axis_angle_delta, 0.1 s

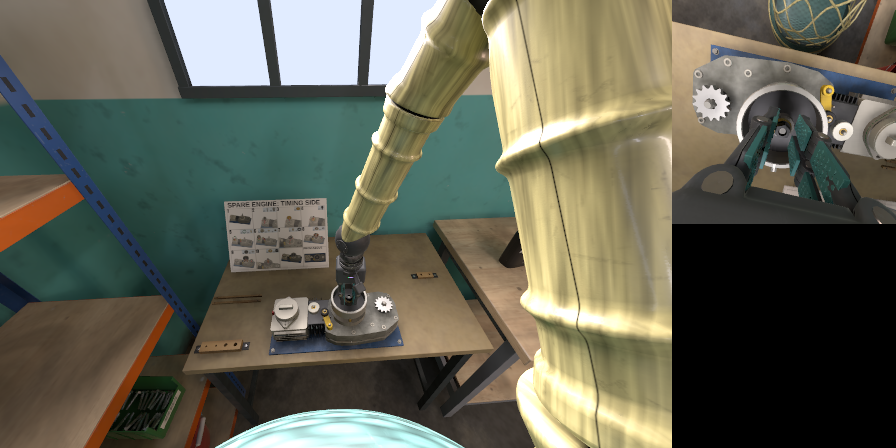R 548 -77 975, 0 1 -100, 10 100 1, 24. Camera 137 -7 1575, 79 -6 -61, -7 -100 0

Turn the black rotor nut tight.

position: 0.0 0.0 0.1; rotation: 0.00 -0.02 1.00 27.5
